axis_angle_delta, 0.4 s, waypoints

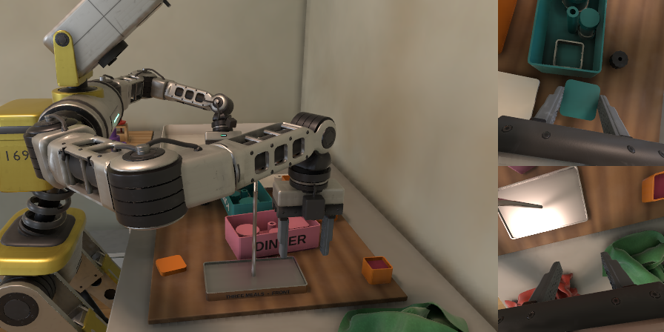R 460 -315 923, 0 0 -100, 100 0 0, 63. L 377 272 854, -1 -46 -89, -100 1 0, 54. Base. Camera 260 -951 1310, 15 93 -34, 99 -15 2

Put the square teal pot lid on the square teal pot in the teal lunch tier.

right position: 0.0 0.0 0.1
left position: 1.1 -2.4 6.8; rotation: 0.84 0.54 -0.10 0.9; gripper: 4.4
base: 0.0 0.0 0.0
